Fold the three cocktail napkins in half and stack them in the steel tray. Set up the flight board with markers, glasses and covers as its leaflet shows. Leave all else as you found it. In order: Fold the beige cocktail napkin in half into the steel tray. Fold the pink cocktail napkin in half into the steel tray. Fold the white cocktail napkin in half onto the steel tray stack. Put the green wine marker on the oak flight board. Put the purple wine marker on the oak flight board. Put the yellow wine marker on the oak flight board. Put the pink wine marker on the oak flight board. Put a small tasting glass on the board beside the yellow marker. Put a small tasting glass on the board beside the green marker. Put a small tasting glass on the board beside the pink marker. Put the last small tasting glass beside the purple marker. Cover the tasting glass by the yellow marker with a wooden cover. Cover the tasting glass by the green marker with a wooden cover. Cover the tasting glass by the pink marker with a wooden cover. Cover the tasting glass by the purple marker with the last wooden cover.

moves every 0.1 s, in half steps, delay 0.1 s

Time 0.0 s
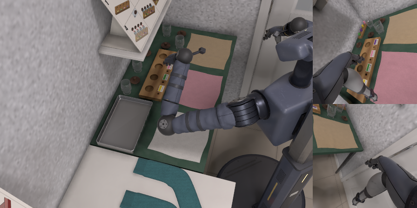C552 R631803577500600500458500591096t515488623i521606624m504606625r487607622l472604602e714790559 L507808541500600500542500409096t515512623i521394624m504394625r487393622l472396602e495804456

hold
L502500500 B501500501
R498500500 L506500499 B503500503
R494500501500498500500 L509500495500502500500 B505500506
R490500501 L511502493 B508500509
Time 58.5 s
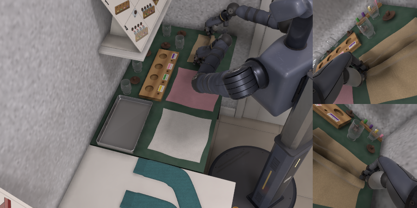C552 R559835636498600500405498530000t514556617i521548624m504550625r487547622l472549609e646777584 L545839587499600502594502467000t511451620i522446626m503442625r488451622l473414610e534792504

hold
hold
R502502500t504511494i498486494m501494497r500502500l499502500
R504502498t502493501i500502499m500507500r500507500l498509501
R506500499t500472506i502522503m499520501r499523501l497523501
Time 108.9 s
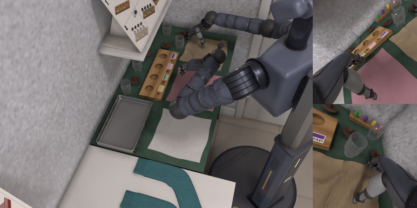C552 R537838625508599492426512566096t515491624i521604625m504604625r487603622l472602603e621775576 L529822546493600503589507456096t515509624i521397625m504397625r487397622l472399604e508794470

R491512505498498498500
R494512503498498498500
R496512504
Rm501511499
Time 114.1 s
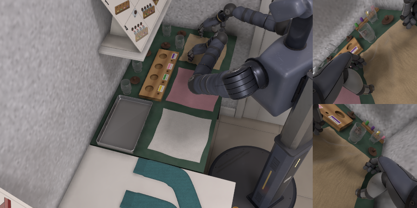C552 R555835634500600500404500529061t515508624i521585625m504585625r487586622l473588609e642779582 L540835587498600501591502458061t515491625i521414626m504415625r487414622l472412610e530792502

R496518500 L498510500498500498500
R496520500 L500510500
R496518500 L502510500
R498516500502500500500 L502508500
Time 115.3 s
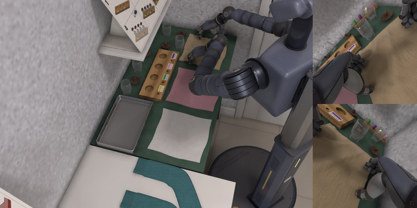C552 R554840634499600500404499528063t515506624i521585625m504585625r487586622l473588609e639780581 L540839587499600500591501458061t515491625i521414626m504415625r487414622l472412610e531793502

R502510500t500505501m499500500 L500506502
hold
Lt500501500
Rt500505500 L500506502
hold
R500510500t500504500i500498500m501499500r500494500l500494500
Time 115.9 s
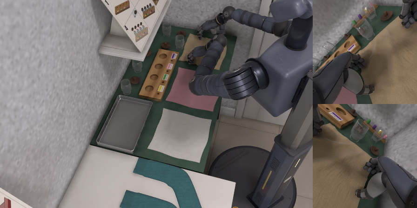C552 R554839634499600500404499528062t515507625i521585625m503585625r487586622l473588609e639780581 L540839587499600500591501458062t515491624i521415626m504415625r487414622l472412610e531793502

R500508500t500508500i500496500m501497500r500493500l500493500
Rt500509500i500495500
Rt500508500
Rt500506500m500498500r500498500l500498500 Lt500501500m500499501
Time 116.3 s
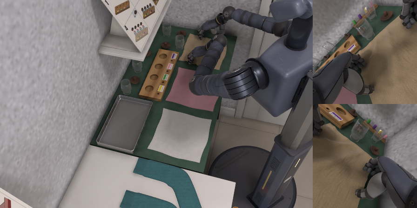C552 R555840634499600500404499528059t515508625i521581625m504583625r487579622l473581609e639780581 L540839587499600500591501458061t515491624i521415626m504415625r487414622l472412610e531793502

Rt500505500r500498500
Rt500504500r500498500l500498500
Rt500508500i500498500m500498500 Lt500495500i500504500m500505500r500505500l500504500
Rt501512500i500496500m500497500r500499500
Rt501513499l500499500 Li500504500r500505500
R500510502r500499500 Lt500495500i500505500m500505500r500505500l500503499
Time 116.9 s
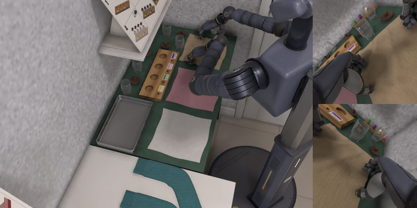C552 R555839634499600500404499528056t515508625i521578625m504581625r487577622l473579609e639780581 L540839587499600500591501458059t515490624i521417626m504416625r487418622l472416610e531793502

Rt501513499i500497500m500497500r500497500l500497500 Li500505500m500505500r500505500l500503500
Rt500513499i500496499m500496499r500496500l500497500 Lt500495500i500505500m500505500r500505500l500504500
R498508500t500512499m500496499r500496500l500496500 Li500505500m500505500r500505500l500505500
Rt500513499i500497500m500496500r500497500 Lt500495500i500506500m500505500r500505500
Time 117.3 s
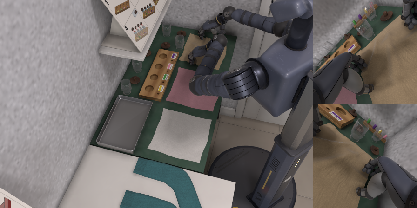C552 R555840634499600500404499528048t515512624i521574625m504578625r487575622l473577609e639780581 L540839587499600500591501458053t515489624i521422626m504419626r487423622l472419609e531793502

R496508500t501512499i500498500m500497500r500497500l500497500 L498508500i500506500m500505500r500505500l500504500
R498508502i500498500 Lt500495500i500506500m500506500r500505500l500505500
Rt501512499i500497500m500497500r500497500l500497500 L500506500t500494500i500507500m500506500r500505500l500505500
Lm500506500r500505500l500505500
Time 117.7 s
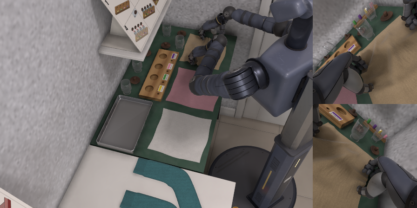C552 R555840634499600500404499528040t515517624i521571625m504574625r487571622l473573609e639780581 L540839587499600500591501458047t515487625i521426626m504423626r487429622l472425609e531793502

Rt500511499i500497500m500497500r500498500l500497500 L500508502t500494500i500509499m500506500r500505500l500505500
R498506500t500512499i500497500m500497500r500498500l500497500 Lt500494500i500504499m500506500r500505500l500505500
Rr500497500l500497500 Lm500506500r500505500l500505500
Rt501510499i500497500m500497500r500496500l500497500 Lt501493500m500506500r500505500l500505500
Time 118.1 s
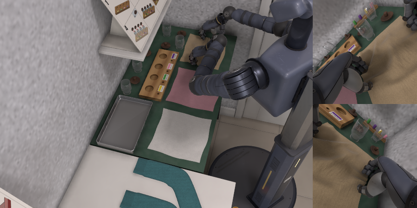C552 R555840634499600500404499528032t515522624i521568625m505571625r488568622l473570609e640780581 L540839587499600500591501458036t514482625i521431626m504431626r488435622l472431609e531793502

Rt501509498i500497499m500497499r500496500l500497500 Lt501493500m500506500r500505500l500506500
R498502502500500500500t500498500i500497500m499496500r500495500l500495500 L498502502t501492500m500506500r500505500l501506500
Ri500497501m499496501r500495500l500495500 Lt501497499m500507499r500505500l501506500
Rt500495501r500495500l500495500 Lm500507499r500505500l500506500
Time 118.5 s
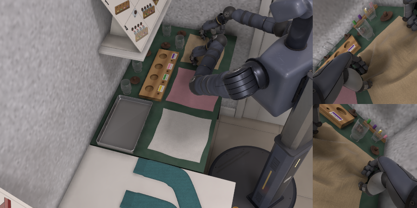C552 R555840634499600500404499528022t515528623i521564624m504567624r488563622l472566609e640780581 L540839587499600500591501458029t514478625i521432625m504436626r487441622l472438609e531793502

Ri500496501m500496501r500495500l500495500 Lm500506499r500505500l500505500
Ri500495500m500495500r500495500l500495500 Lm500505500r500506500l500505500
Ri500493500m500494500r500495500l500495500 Lm500505500r500506500l500506500
R500496500i500492499m500494499r500495500l500495500 Lm500505500r500505500l500506500
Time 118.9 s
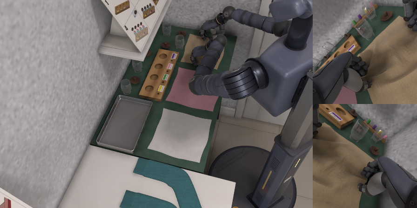C552 R554839635499600501404499528023t515524624i521561626m504562626r488557622l472559609e640780581 L539839587499600500591501458025t515477624i521432625m504443625r487448622l472445609e531793502

R500490500498500498500i500492499m500494500r500495500l500495500 Lm500505500
R498486500i500493499m500494500r500495500l500495500 Lm500506500
R498486500i500495500m500495500r500494500l500495500 Lm501506500
R498492500i500495499m500494500l500495500 Lt500496500i500501500m501501499r500494500l500497500
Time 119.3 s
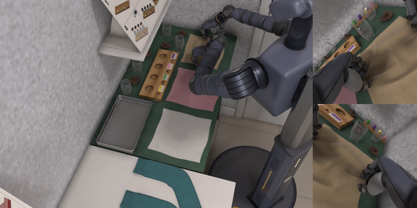C552 R554838635500600500404500528015t515523624i521552625m504555626r487551622l472553609e640779581 L539839588499600500591501458022t515477624i521432625m503448626r487452622l472451609e531792502

Ri500496499m500494500 Lt500491499i500504499m501501498l500494500
Rm500494500 Lt501487498i500506499m500502498r500495500
Rt500509499i500500499m501499499r500504500l501504500 Lt501488498i500507499m500503499r500499500l500497500
Rt500510500i501500500m500499500r500501500l501501500 Lr500501500
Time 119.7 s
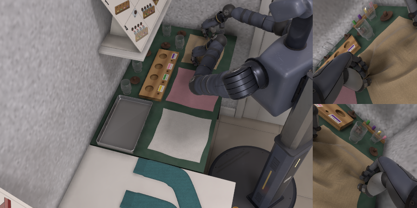C552 R554837635500600500404500528009t515523624i521547625m504548626r487547622l472549609e640779581 L540840587499600500591501458012t515470623i521435625m504451624r487447622l472446609e531793502

Rt500510500i501500500m500499500r500499500 Lt500495499i500504499m500503500r500502500l500502500
Ri500504501m500506500r500505500l499502500 Lt500495499m500504499r500502500
R500500500500502498500t500494500i500518501m500522502r499520500l498518500 Li500503499r500502500l500503500
R498500502t500484500i500527501m500530502r500525501l500528500 Lt500495499m500504499r500502500
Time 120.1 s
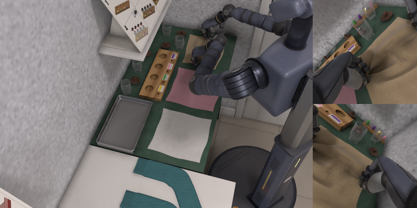C552 R554837635500600500404500528000t515533624i522548625m504548625r487548622l473550609e640779581 L540839588499600500591501458004t516465623i521440624m504452625r487449622l472447609e531793502

R494498501500500500500i500521501m500522500r500518500
R494498501i500514500m500511498r501509499 Lt500495499i499502500
R494500501r500506499l501504499 Lr500501500l501501500
R492502503 Lt499495499i500502500m501504498r500501500
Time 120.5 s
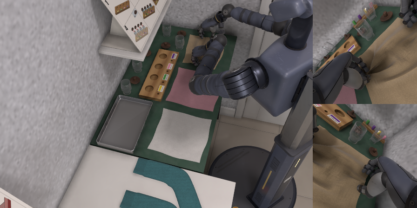C552 R553837635500600500404500529040t515519624i521573626m504575626r487572622l472577609e639778581 L540839588499600500591501458002t517463623i521441624m504453626r487450622l472448609e531792502

R494504501l500501500 Li500502500r500502500l500502500
R498508500 Lt499495499i500502500
R500510500
R500508500 Li500502500
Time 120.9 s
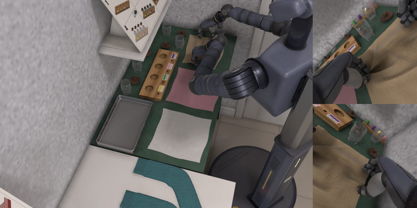C552 R552837635500600500404500529044t515517624i522576626m504576625r487576622l473579609e637778581 L539839588499600500591501458000t517462623i521443624m504452626r487452622l472450609e531792502

R500506500
R500504500 Lt499495498
Li500502499
hold
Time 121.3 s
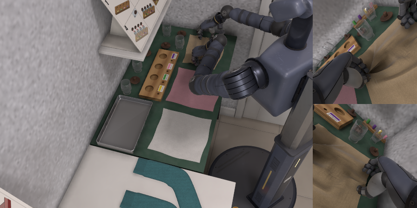C552 R552839635500600500404500529044t515517624i522576626m504576625r487576622l473579609e636778581 L540839588499600500591501458000t517462623i521443624m504452626r487453622l472451609e531792502

hold
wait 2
R500504500
R500506500 L500506498
R500508500
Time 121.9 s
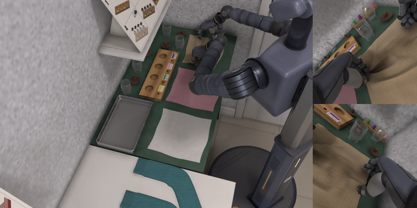C552 R552839635500600500404500529044t515517624i522576626m504576625r487576622l473579609e636778581 L540839588499600500591501458000t518461622i521444624m504452626r487453622l472451609e531792502

R500508500
R500510500i499501500
L500508500
hold
R500508500
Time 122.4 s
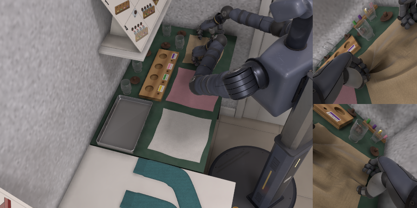C552 R552840635500600500404500529044t515517624i521576625m504576625r487576622l473579609e635778581 L540839588499600500591501458000t518461622i521444624m504452626r487453622l472451609e531792502

L500506500
Rm501501501
Rt500501500i500502500
hold
Rt499502500i500501500
hold
Ri500499500
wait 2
Rt499506500i500495500m500495500r500495500l500495500
hold
Ri500495500r500495500
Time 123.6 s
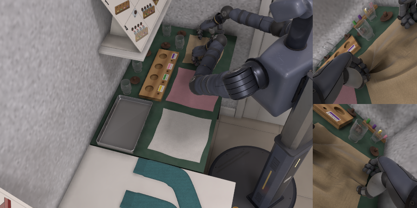C552 R552839635500600500404500529044t515517624i521576625m504575625r487576622l473578609e636779581 L540839588499600500591501458000t518461622i521444624m504452626r487453622l472451609e531792502

Rt500506500i500495500m500495500r500495500l500495500
Rt500501500i500495500m500495500r500495500l500495500
Ri500495500m500495500r500495500l500495500
R502508500i500494500m500494500r500495500l500495500
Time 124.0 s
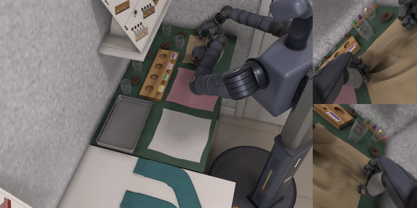C552 R552839635500600500404500529037t515518625i521569626m504571626r487568622l472571609e635778581 L540839588499600500591501458000t518461622i521444624m504452626r487453622l472451609e531792502

Ri500494500m500494500r500495500l500495500
Ri500494500m500494500r500495500l500495500
Ri500494500m500498500r500495500l500495500
Ri500494500r500495500l500495500
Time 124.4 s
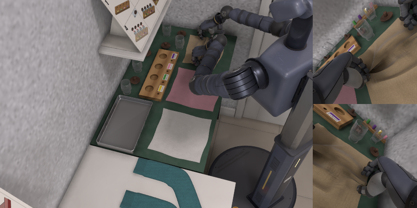C552 R552839635500600500404500529031t515518625i521562626m504567626r487562622l472565609e635779581 L540839588499600500591501458000t518461622i521444624m504452626r487453622l472451609e531792502

Ri500494500m500500499r500495500l500495500
R504510500i500494500r500495500l500495500
Ri500494500r500495500l500495500
Ri500493499r500495500l500494500
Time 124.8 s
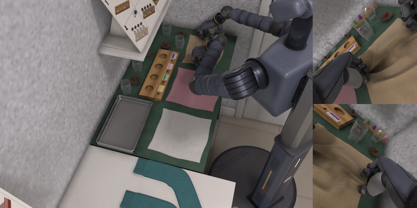C552 R552839635500600500404500529028t515518625i521556626m504567625r487556622l472559609e635779581 L540839588499600500591501458000t518461622i521444624m504452626r487453622l472451609e531792502

Ri500491498r500495500l500494500
R504512498t500509499i500494498m500499500r500499500l500499500
Rt501514498i500495498m500497499
R502510500t501516497i500497498m500496499l500501500
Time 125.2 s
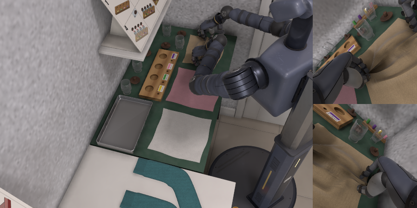C552 R552840635500600500404500529023t515519625i521548625m504567625r487551622l472553609e635778581 L540839588499600500591501458000t518461622i521444624m504452626r487453622l472451609e531792502

R500510500t501515497i500498499m500495499r500499500l500499500
Rt501513498
Rt500510498i500501500m500497500r500498500l501498500 L500508500
Rt501511498r500498500l501498500
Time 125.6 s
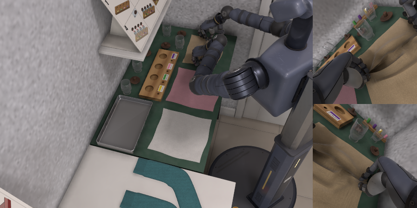C552 R553840635500600500404500529010t515527624i520542622m504562624r487551622l472553609e636778581 L540839588499600500591501458000t518460622i521444624m504452626r487453622l472451609e531792502

R498510500t501512498i500499500m500498500r500497500l500497500 L500506500
Rm500498500
hold
Rt501512498m500498500r500499500l500498500
